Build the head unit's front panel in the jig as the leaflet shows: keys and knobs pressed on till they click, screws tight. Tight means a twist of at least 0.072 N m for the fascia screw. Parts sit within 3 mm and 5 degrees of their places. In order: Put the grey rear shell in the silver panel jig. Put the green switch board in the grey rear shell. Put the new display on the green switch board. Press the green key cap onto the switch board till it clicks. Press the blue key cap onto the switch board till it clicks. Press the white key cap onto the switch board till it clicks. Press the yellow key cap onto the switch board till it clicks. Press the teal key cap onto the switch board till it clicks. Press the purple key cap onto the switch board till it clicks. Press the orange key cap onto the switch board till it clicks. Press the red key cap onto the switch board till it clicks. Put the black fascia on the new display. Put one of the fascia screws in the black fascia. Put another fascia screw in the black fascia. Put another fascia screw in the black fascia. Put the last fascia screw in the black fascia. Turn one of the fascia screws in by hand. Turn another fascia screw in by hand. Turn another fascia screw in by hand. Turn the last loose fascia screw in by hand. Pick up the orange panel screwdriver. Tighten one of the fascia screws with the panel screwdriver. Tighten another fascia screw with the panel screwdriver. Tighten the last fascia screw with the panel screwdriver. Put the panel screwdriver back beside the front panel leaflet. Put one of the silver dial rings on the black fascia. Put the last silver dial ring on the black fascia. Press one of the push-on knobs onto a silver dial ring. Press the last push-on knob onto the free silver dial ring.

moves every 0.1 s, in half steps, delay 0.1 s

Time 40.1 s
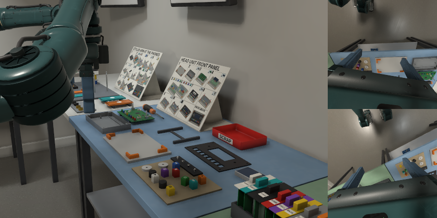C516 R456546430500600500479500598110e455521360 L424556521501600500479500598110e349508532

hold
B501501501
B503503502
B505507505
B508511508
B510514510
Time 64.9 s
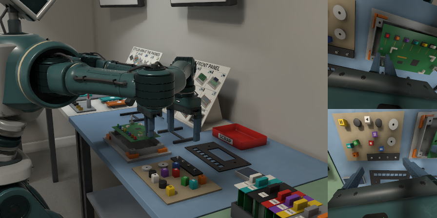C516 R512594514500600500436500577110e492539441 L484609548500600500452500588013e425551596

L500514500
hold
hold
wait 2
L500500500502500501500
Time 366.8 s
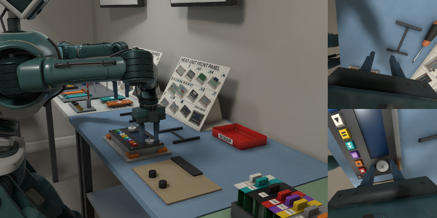C516 R483613549501600500588499547040e479534477 L449594637501600501586499550043e378547661

R500494500
R500484500
R501468496500500500509
R502454490
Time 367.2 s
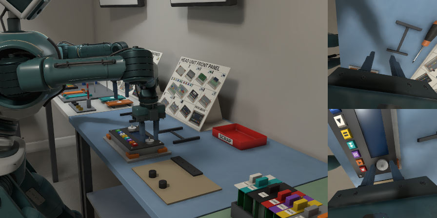C516 R483611549501600500588499547040e479533477 L449594637501600501586499550043e378547661

R504456468
R507472440
R507488416
R509496404500500502500e486488406
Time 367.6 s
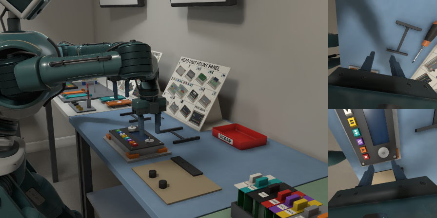C516 R484603539502600500588498547049e479529469 L449594637501600501586499550043e378547661

R509500402
R510500400
R508500400
R510500400500500500500
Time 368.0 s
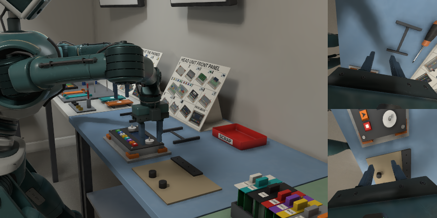C516 R486603518501600501588499547049e475527448 L449594637501600501586499550043e378547661

R508506410
R507514424
R505526448e478508464
R503544474
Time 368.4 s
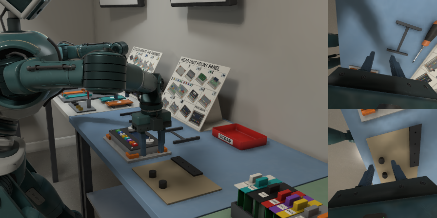C516 R488605500501600501588499547049e466529431 L449594637501600501586499550043e378547661

R501544494
R500534500
R500518500
R500508500
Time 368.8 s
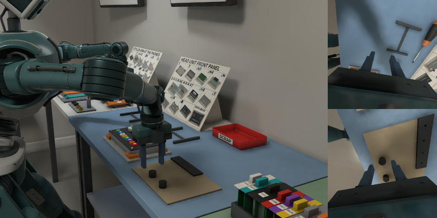C516 R488613498501600501588499547049e466532430 L449594637501600501586499550043e378547661

hold
hold
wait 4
R500506502500500500484
R500514502
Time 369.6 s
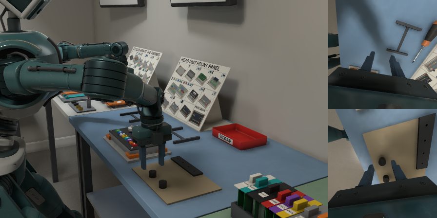C516 R488613498501600501588499547049e466533430 L449594637501600501586499550043e378547661

R500526502
R498530500
R498528500
R500520500
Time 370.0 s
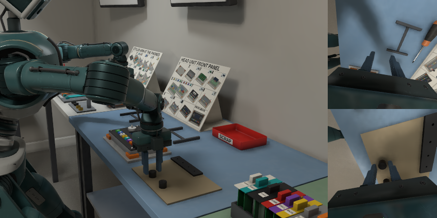C516 R488619499501600501588499547033e467535431 L449594637501600501586499550043e378547661

hold
hold
R500500500500498500467
hold
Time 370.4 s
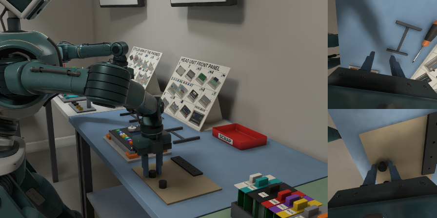C516 R488621499501600501588499547033e467536432 L449594637501600501586499550043e378547661

R500500500500500500500
hold
R500498500
R500486500
R500470500
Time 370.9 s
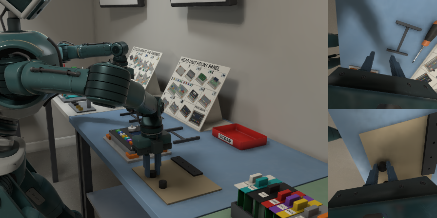C516 R488621499501600501588499547023e467536432 L449594637501600501586499550043e378547661

R500446500
R499430504e493466495
R497430518
R492444535
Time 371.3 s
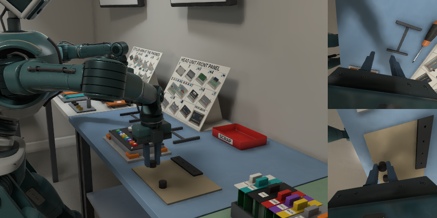C516 R488610499501600501588499547023e466531430 L449594637501600501586499550043e378547661

R483468564 L500500500
R476488589
R474498601e541490591
R474500603e535492598
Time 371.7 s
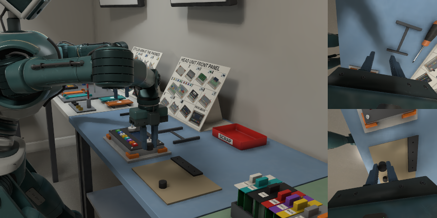C516 R484602512501600500588499547023e471528440 L449594637501600501586499550043e378547661

R472500603e528494594
R472500603
R474500603
R474500603
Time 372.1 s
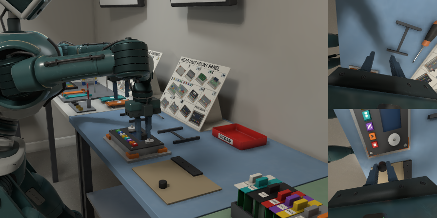C516 R478602534501600500588499547023e478526461 L449594637500600501586499550043e378547661

R474500603
R474500601
R474500601
R472500601
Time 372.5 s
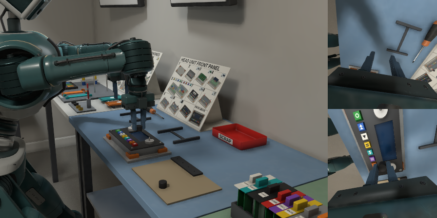C516 R472602556500600500588500547023e478528483 L449594637501600501586499550043e378547661

R475500597
R476504589
R485508560
R492510531
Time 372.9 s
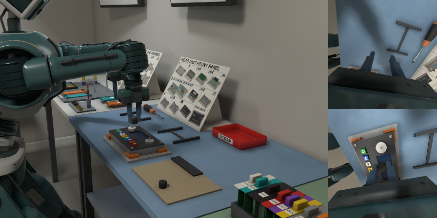C516 R467603577500600500588500547023e473532503 L449594637501600501586499550043e378547661

R498508512
hold
hold
hold
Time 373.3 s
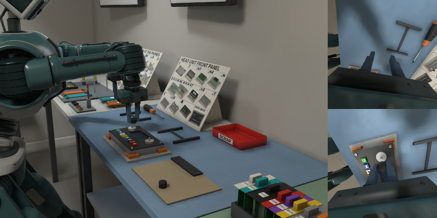C516 R465604581500600501588499547023e472533507 L449594637501600501586499550043e378547661

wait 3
R497500506
R496502511500502500500
R493506515
R491508515
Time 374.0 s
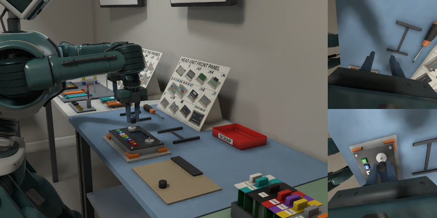C516 R465604583500600501588499547023e471533508 L449594637501600501586499550043e378547661

R494512509
R499516504
R500518500
R500518500
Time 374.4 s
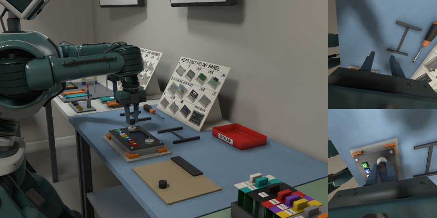C516 R464607585500600501589499546023e470535511 L449594637501600501586499550043e378547661

R500518500e497500506
R500518500e497500506
R500514500e500508500
R500514498e500508500
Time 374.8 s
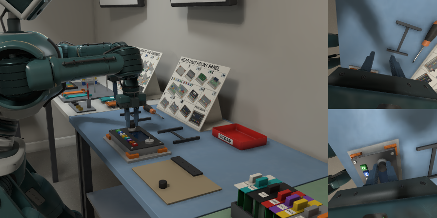C516 R464610585500600501589499546023e470536511 L449594637501600501586499550043e378547661

Re500506502
hold
hold
hold
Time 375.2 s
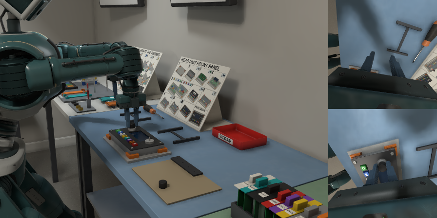C516 R464610585501600501589499546023e470536511 L449594637501600501586499550043e378547661

R500508498
R500502498500500500515
R500500498500500500508
hold
